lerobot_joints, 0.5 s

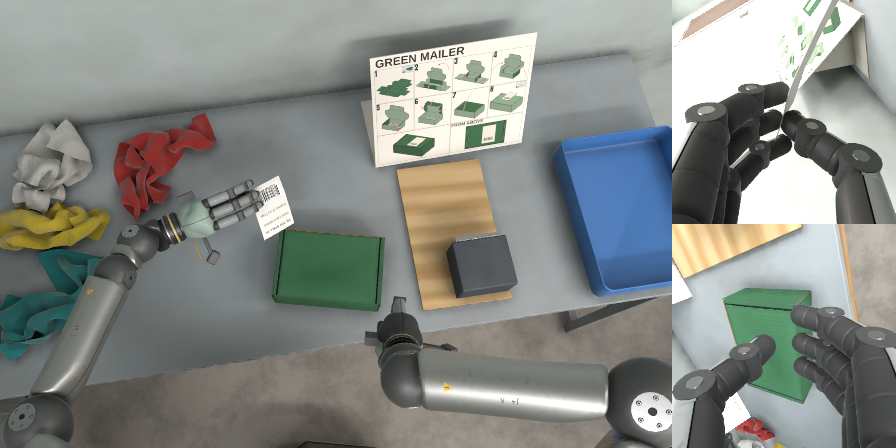R joints 116 19 -113 122 -70 -13 12, 518 -66 208, 45 0 -89, -89 3 -45, 12, tips 0 -16 145, 23 14 146, 0 14 147, -23 14 147. L joints 55 50 -70 65 -6 46 33, 741 234 202, 53 -85 -6, 40 31 -86, 0, tips 0 6 144, 23 -5 146, 0 -8 146, -23 1 145. Torso joints 750. Base. Camera 331 32 1302, 32 2 -95, 9 -100 0
{"right_j1.pos": 115.6, "right_j2.pos": 19.1, "right_j3.pos": -113.1, "right_j4.pos": 121.8, "right_j5.pos": -70.2, "right_j6.pos": -13.4, "right_j7.pos": 12.0, "right_grip.pos": 9, "right_thumb_x.pos": 0.0, "right_thumb_y.pos": -15.6, "right_thumb_z.pos": 144.9, "right_index_x.pos": 23.0, "right_index_y.pos": 14.1, "right_index_z.pos": 146.5, "right_middle_x.pos": 0.0, "right_middle_y.pos": 13.8, "right_middle_z.pos": 147.0, "right_ring_x.pos": -23.0, "right_ring_y.pos": 14.0, "right_ring_z.pos": 146.7, "left_j1.pos": 55.2, "left_j2.pos": 50.1, "left_j3.pos": -70.3, "left_j4.pos": 64.7, "left_j5.pos": -5.6, "left_j6.pos": 45.8, "left_j7.pos": 32.6, "left_grip.pos": 0, "left_thumb_x.pos": 0.0, "left_thumb_y.pos": 6.2, "left_thumb_z.pos": 143.8, "left_index_x.pos": 23.0, "left_index_y.pos": -5.1, "left_index_z.pos": 146.0, "left_middle_x.pos": 0.0, "left_middle_y.pos": -7.9, "left_middle_z.pos": 146.2, "left_ring_x.pos": -23.0, "left_ring_y.pos": 0.8, "left_ring_z.pos": 144.8, "t1.pos": 750.1, "forward.pos": 0.0, "left.pos": 0.0, "turn_left.pos": 0.0}

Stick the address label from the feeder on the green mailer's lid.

{"right_j1.pos": 115.6, "right_j2.pos": 18.9, "right_j3.pos": -113.1, "right_j4.pos": 121.7, "right_j5.pos": -70.3, "right_j6.pos": -13.3, "right_j7.pos": 12.1, "right_grip.pos": 9, "right_thumb_x.pos": 0.0, "right_thumb_y.pos": -15.5, "right_thumb_z.pos": 145.0, "right_index_x.pos": 23.0, "right_index_y.pos": 14.6, "right_index_z.pos": 146.7, "right_middle_x.pos": 0.0, "right_middle_y.pos": 13.7, "right_middle_z.pos": 147.0, "right_ring_x.pos": -23.0, "right_ring_y.pos": 14.5, "right_ring_z.pos": 146.9, "left_j1.pos": 55.1, "left_j2.pos": 50.1, "left_j3.pos": -70.3, "left_j4.pos": 64.5, "left_j5.pos": -5.6, "left_j6.pos": 46.0, "left_j7.pos": 32.7, "left_grip.pos": 0, "left_thumb_x.pos": 0.0, "left_thumb_y.pos": 1.4, "left_thumb_z.pos": 141.8, "left_index_x.pos": 23.0, "left_index_y.pos": -4.2, "left_index_z.pos": 145.2, "left_middle_x.pos": 0.0, "left_middle_y.pos": -1.6, "left_middle_z.pos": 143.7, "left_ring_x.pos": -23.0, "left_ring_y.pos": 0.6, "left_ring_z.pos": 144.8, "t1.pos": 750.1, "forward.pos": 0.1, "left.pos": 0.5, "turn_left.pos": 0.0}
